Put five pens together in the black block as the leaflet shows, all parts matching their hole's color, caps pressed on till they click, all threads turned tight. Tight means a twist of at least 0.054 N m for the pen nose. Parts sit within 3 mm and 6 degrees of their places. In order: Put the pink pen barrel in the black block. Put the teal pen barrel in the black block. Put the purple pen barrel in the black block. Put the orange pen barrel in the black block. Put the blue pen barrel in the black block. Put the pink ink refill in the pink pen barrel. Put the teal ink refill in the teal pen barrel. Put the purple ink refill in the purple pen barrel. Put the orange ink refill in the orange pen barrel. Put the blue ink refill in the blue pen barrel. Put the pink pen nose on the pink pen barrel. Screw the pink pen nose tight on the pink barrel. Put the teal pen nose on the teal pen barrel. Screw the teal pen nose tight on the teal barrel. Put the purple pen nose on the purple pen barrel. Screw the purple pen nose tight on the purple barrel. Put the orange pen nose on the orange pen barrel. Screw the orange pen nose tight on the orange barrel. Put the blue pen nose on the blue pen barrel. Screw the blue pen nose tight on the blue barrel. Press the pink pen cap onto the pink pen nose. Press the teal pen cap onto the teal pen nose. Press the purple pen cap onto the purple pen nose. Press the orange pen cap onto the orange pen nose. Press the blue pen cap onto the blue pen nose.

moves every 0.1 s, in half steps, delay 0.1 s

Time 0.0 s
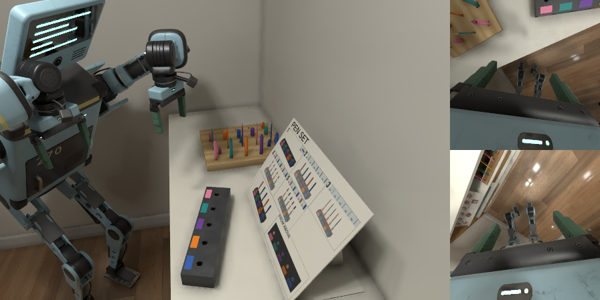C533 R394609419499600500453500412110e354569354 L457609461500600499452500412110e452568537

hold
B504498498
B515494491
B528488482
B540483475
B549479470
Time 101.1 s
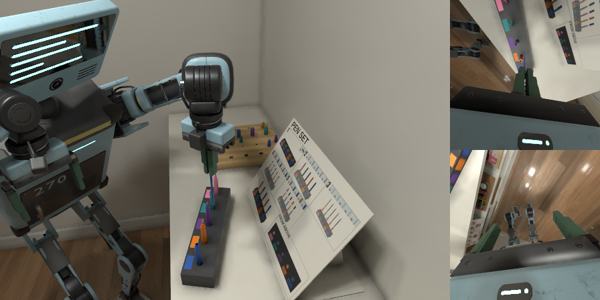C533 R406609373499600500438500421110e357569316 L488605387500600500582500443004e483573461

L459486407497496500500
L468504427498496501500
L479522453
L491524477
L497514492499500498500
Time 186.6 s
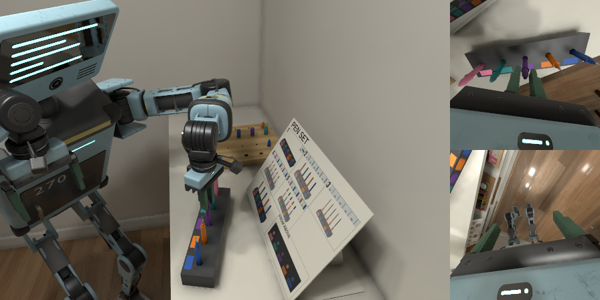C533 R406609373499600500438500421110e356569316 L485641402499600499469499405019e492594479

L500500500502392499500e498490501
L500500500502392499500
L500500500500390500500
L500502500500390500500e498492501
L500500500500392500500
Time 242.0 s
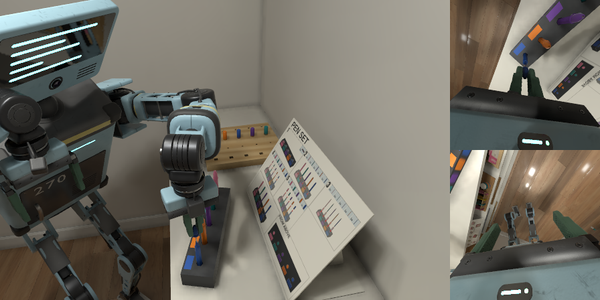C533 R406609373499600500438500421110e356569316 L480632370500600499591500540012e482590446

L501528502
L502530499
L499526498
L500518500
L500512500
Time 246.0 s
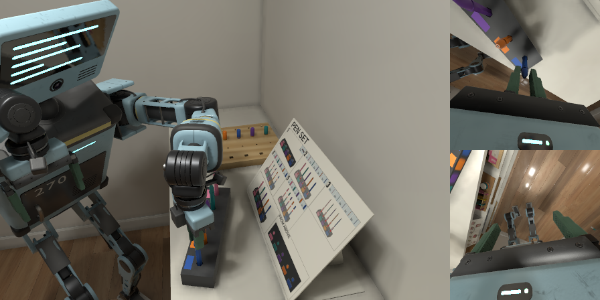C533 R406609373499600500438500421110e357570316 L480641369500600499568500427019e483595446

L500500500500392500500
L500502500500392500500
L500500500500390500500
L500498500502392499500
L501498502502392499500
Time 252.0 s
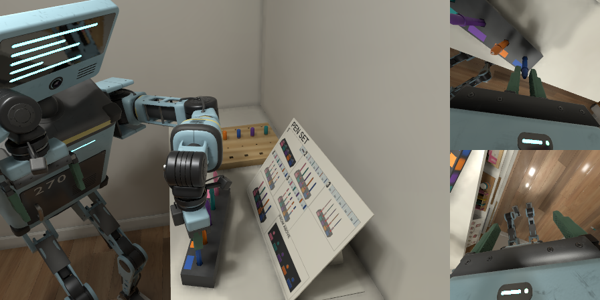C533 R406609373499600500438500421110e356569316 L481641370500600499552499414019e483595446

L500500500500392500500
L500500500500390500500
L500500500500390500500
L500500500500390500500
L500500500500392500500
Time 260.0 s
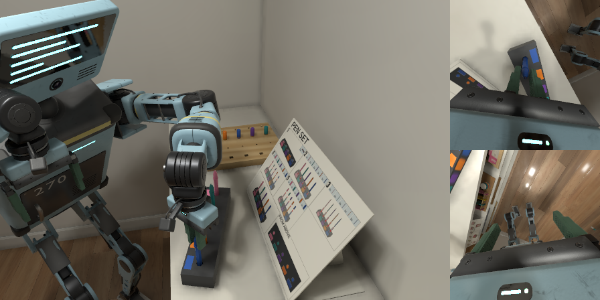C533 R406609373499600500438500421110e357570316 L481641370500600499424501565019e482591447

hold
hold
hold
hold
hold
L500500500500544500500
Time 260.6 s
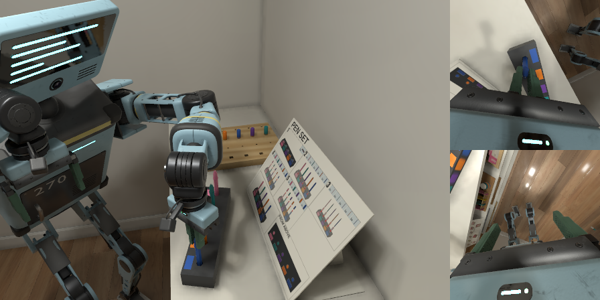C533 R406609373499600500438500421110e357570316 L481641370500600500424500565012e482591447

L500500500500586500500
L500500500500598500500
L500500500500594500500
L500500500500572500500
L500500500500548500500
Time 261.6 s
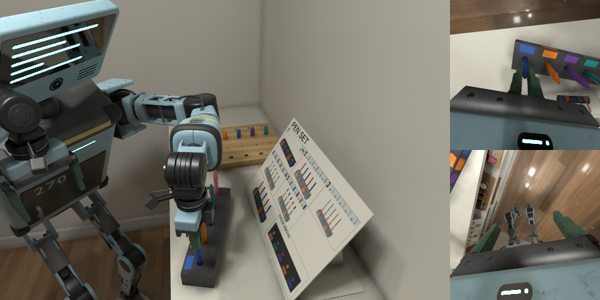C533 R406609373499600500438500421110e357570316 L481641369500600499523500597012e483594447

L500500500500586500500
L500500500500598500500
L500500500500600500500
L500500500500600500500e500500500
L500500500500600500500
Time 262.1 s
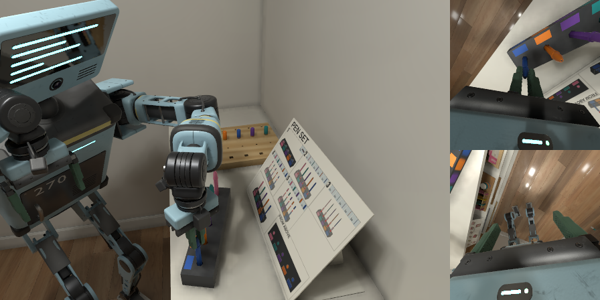C533 R406609373499600500438500421110e357570316 L481642369500600499587500548012e483595447

L500500500500600500500
L500500500500600500500
L500500500500600500500
L500500500500600500500
L500500500500600500500
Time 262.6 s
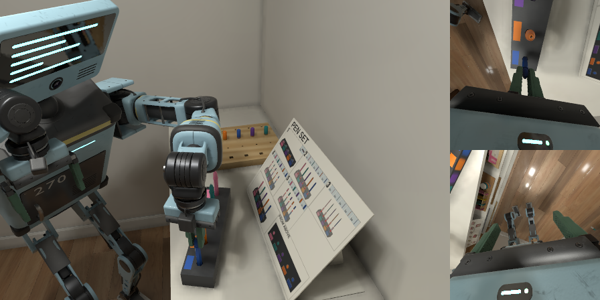C533 R406609373499600500438500421110e357570316 L480642369500600499590500457012e483596446

L500500500500600500500
L500500500500600500500
L500500500500596500500
L500500500500576500500
L500500500500554500500
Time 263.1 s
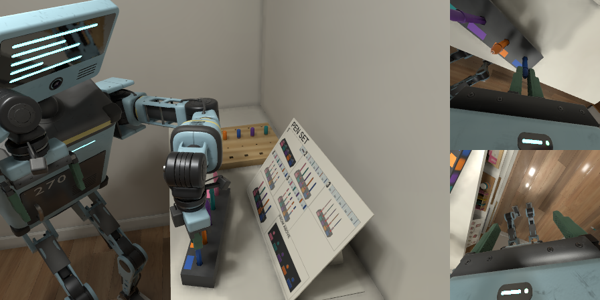C533 R406609373499600500438500421110e356570316 L480642370500600499522499402012e483597446

L500500500500544500500
L502500499500544500500e499492498
L502500499500544500500
L500500500500542500500
L500500500500542500500
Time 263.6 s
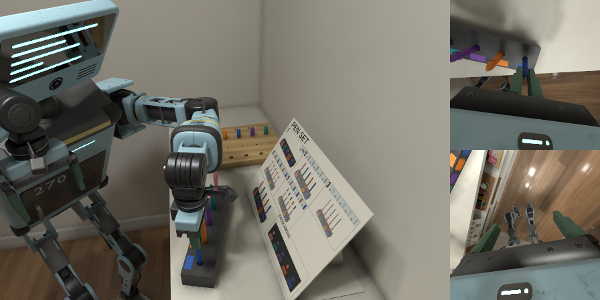C533 R406609373499600500438500421110e356570316 L480642370500600499479499402012e483596446

L500500500500544500500
L500500500500544500500
L500500500500542500500
L500500500500542500500
L500500500500542500500
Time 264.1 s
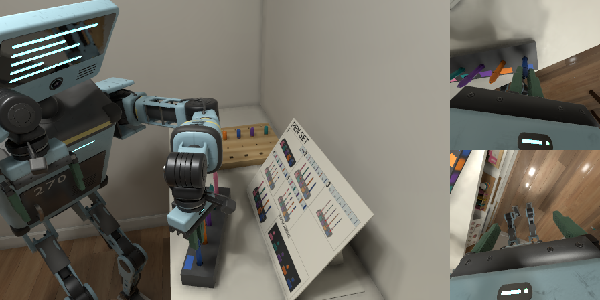C533 R406609373499600500438500421110e357570316 L480642370500600499442500419012e483597446

L500500500500544500500
L500500500500542500500
L500500500500500500500
hold
hold
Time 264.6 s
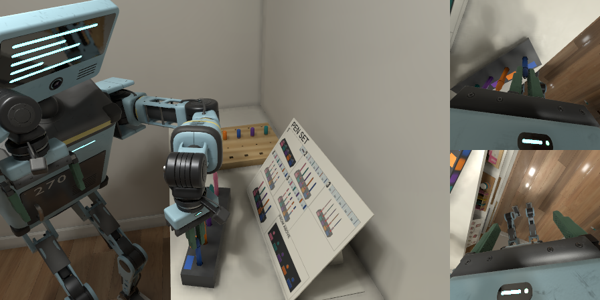C533 R406609373499600500438500421110e357570316 L480642370500600499426500433012e483597446

hold
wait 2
L500500500500494500500
L500500500500488500516
L500500500500490500500
hold
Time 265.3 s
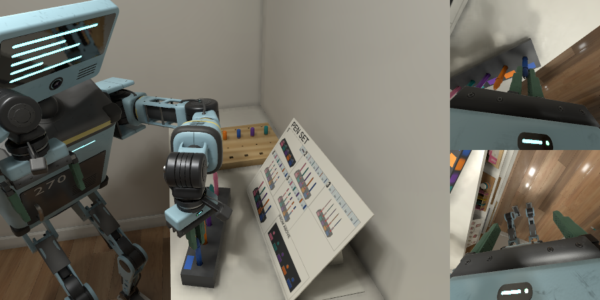C533 R406609373499600500438500421110e357570316 L480642370500600499430500429026e483597446

hold
L500498500
L500490500
L500480500
L500468500
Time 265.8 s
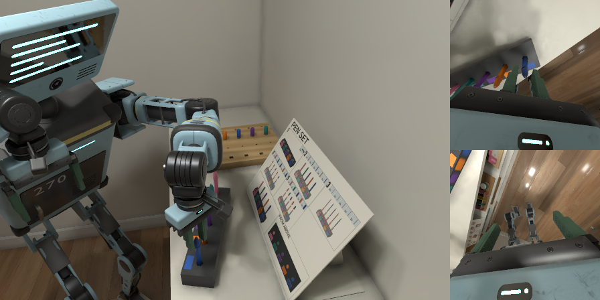C533 R406609373499600500438500421110e357570316 L481640370500600499431500428028e483596446

L500458503500500500504
L501456522500494500500
L502460545500486500500
L501480575500478500500
L502502597500472500500
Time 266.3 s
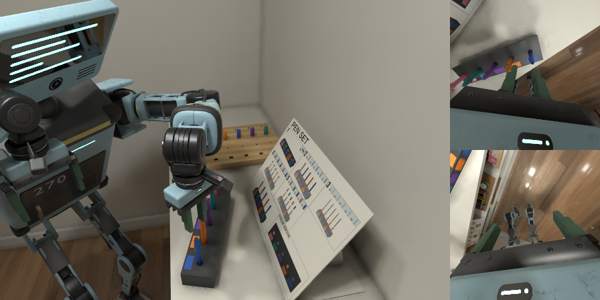C533 R406609372499600500438500421110e356570316 L480630379500600499438500422032e486592455

L503512605500468500500
L501512606501468502500
L501512606501468502500
L501514606501468502500e514506603
L501514606501470502500e506504606
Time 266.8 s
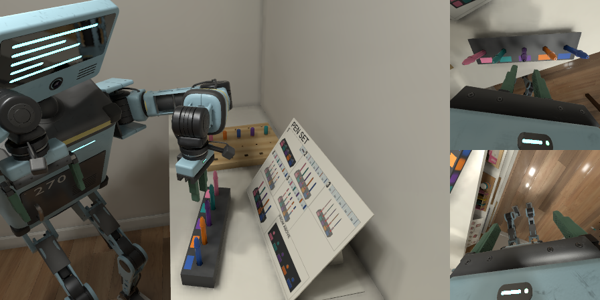C533 R406609372499600500438500421110e356570316 L481633408501600499464499407032e493595483

L501512606501470502500
L503512605501468502500
L503512605501468502500
L501512606501468502500
L501512606502468499500
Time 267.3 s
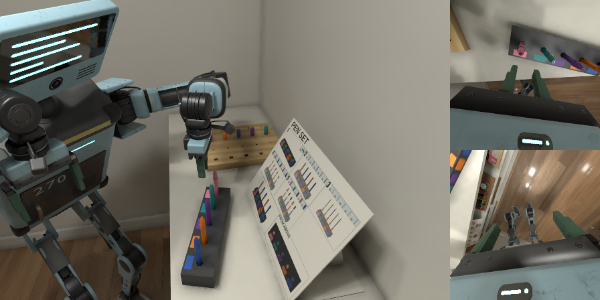C533 R406609373499600500438500421110e356570316 L481636437500600499493499400032e489598513

L501512606502468499500
L503512605501470502500
L502512604501470502500
L502512604500468500500
L500512605500468500500
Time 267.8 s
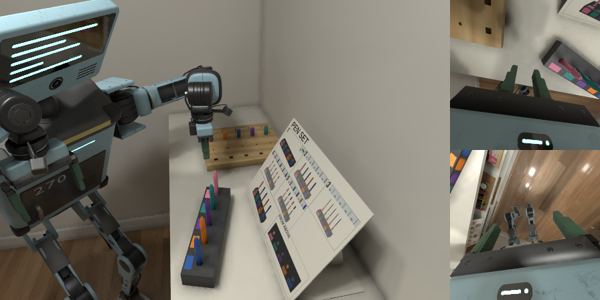C533 R406609373499600500438500421110e356570316 L482640466501600499523499403032e473602541

L501512606501468502500
L503512605501470502500e407516577
L503512605500470500500e402520569
L502512604502468499500e403516556
L502512604502468499500e401510547
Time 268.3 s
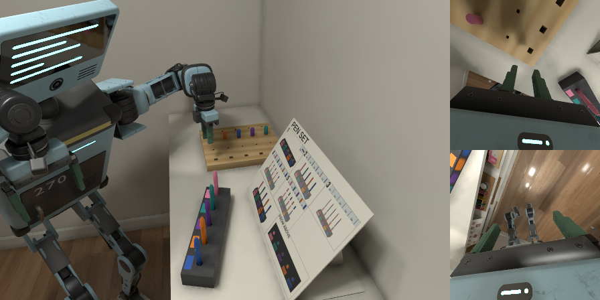C533 R406609373499600500438500421110e356570316 L482643495501600499550499414032e446606562

L500514605501468502500e400496538
L502512604501470502500e403478532
L503512591500472500500e419476520
L503518574502474499500e434482514
L500530549502484499500e462496505
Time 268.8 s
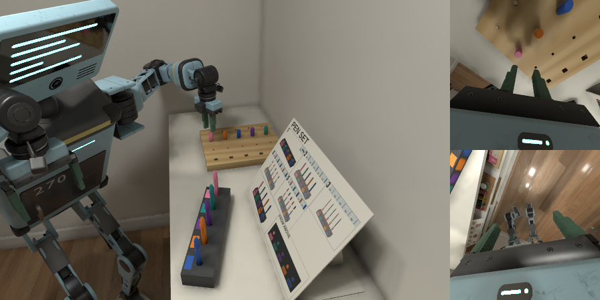C533 R406609373499600500438500421110e357570316 L482647521501600499572499431032e422603569

L500534524
L501522509
hold
hold
L500518500
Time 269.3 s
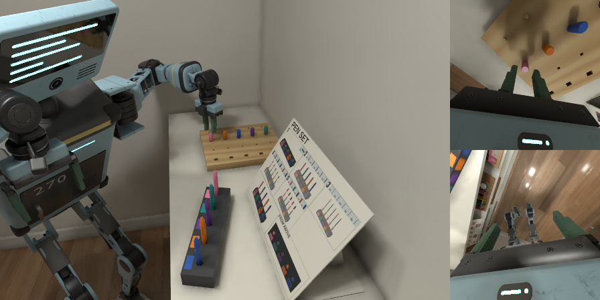C533 R406609373499600500438500421110e356570316 L482652524501600499574499432032e419603569

L500536500
L500540500
L500534500
L500520500
hold
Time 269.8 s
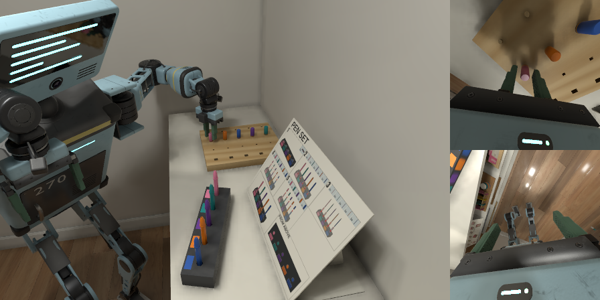C533 R406609373499600500438500421110e356570316 L482660524501600500574499432032e419602569

hold
L500500500500500500468
hold
hold
hold
hold
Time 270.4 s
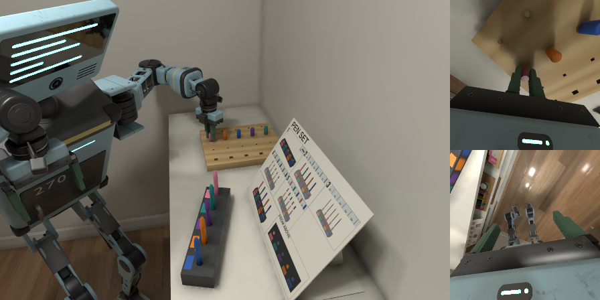C533 R406609373499600500438500421110e356570316 L482661524501600500574499432016e419602569

hold
L500488500e502506499
L501472494e504506499
L503454476e522502497
L506442452
L506448425
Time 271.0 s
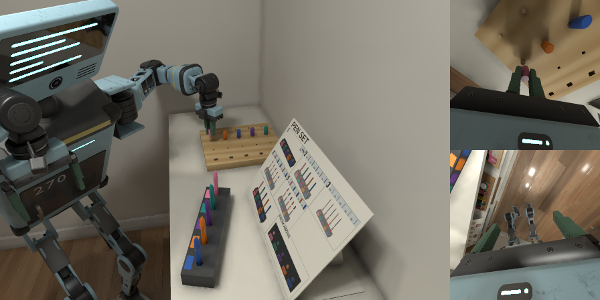C533 R406609373499600500438500421110e356569316 L483651519501600499574499432016e424603569

L507462405501500502500
L508468399
L509468398e605506458
L508468397
L508468397
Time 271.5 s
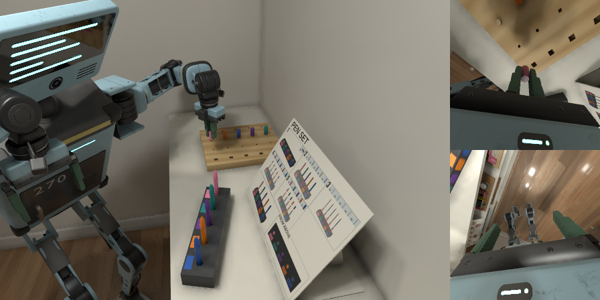C533 R406609373499600500438500421110e357570316 L485641492501600500574500432016e451603559

L508470397
L509470398
L509468398
L508468397
L508468397
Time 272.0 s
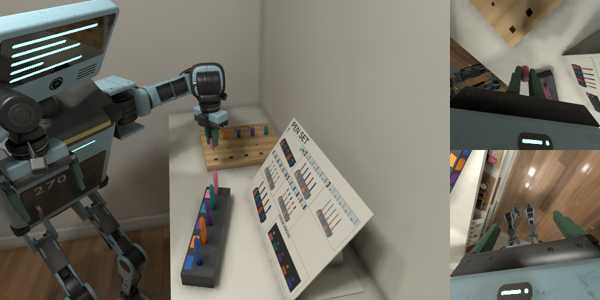C533 R406609373499600500438500421110e357570316 L488633463500600500574500432016e477602536

L509468398e561486399
L509468398e549474400
L507472402e538468405
Re497496500 L505492421e522470431
L504514446e509476457
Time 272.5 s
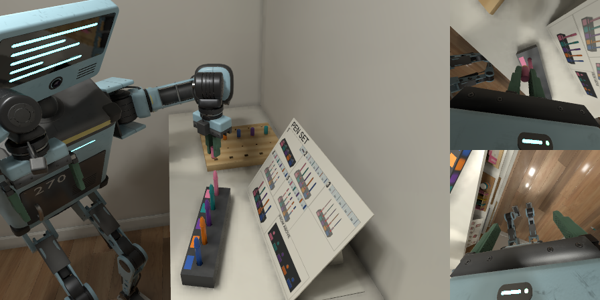C533 R406609372499600500438500421110e356569316 L490626437500600500574500432016e489596510

L503520476
L501512494
L500506500
hold
hold
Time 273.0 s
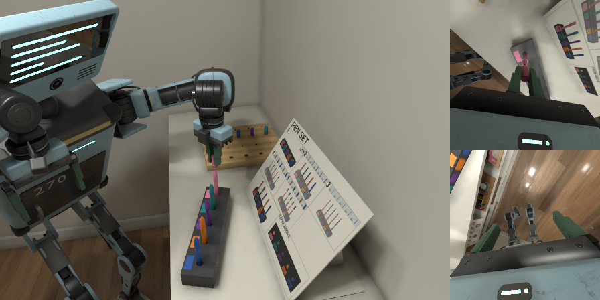C533 R406609372499600500438500421110e356569316 L490629434500600499574499432016e490595508

hold
L498512501
L498524501
L500534500
L500538500
L500534500
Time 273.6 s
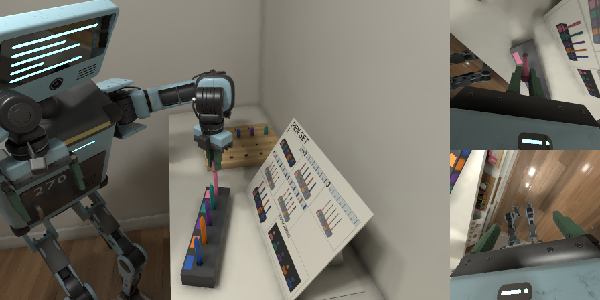C533 R406609373499600500438500421110e356569316 L490636434500600499574500432016e490598509

L500526500
L499520498
L500516500
L500516500
L500518500
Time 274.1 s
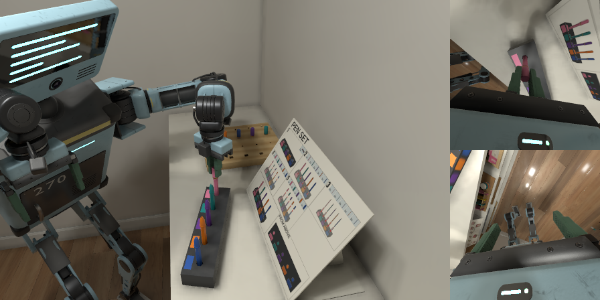C533 R406609373499600500438500421110e356569316 L490639434500600499574499432016e490600510

L500518500
hold
L500514500
L501510502
L500506500
L500502500501500502500
L500500500
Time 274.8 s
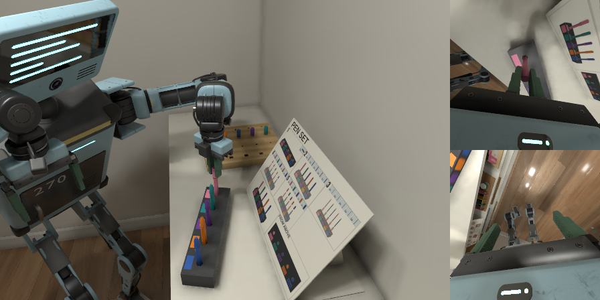C533 R406609373499600500438500421110e356569316 L490639434500600499574500432016e490600510

hold
hold
L500500500500500500516
hold
hold
hold
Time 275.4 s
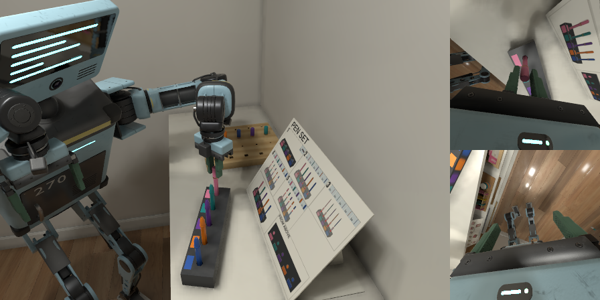C533 R406609373499600500438500421110e356569316 L490639434500600500574500432032e490600510

L500496500
L500488500
L500474500
L500462500
L508458514e495480511
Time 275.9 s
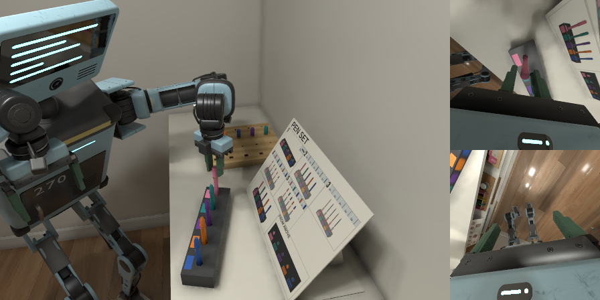C533 R406609373499600500438500421110e356569316 L490635434500600500574500432032e490598509

L523462543500502500500
L537476570
L544500587500504500500
L547514592500504500500
L548518593501504502500
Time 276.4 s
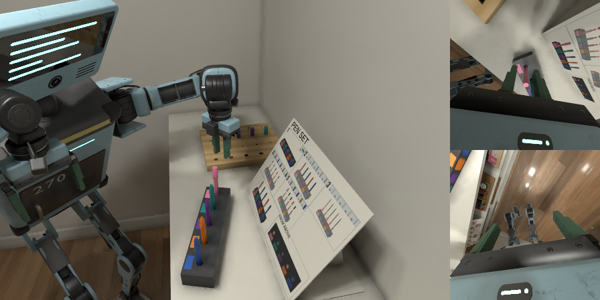C533 R406609373499600500438500421110e356569316 L498630450500600499572499431032e484599525

L548518593
L548518593502504499500
L550518592
L550518592500504500500
L548520593500504500500
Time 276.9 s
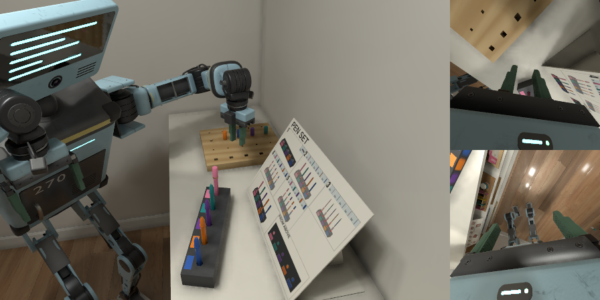C533 R406609373499600500438500421110e356569316 L511635475500600500570500428032e473602541

L547518592
L547518592500504497500
L550518592e476508524
L548518593500504500500e481508518
L547518592e486504512
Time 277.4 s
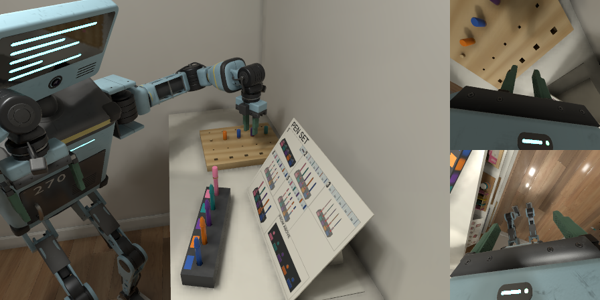C533 R406609373499600500438500422110e356570316 L524640501500600500567500426032e465603549

L550516592502504499500e491502509
L550518592502504499500e497502502
L548522589e502500499
L546524587502504499500e507500495
L537530570e507502493
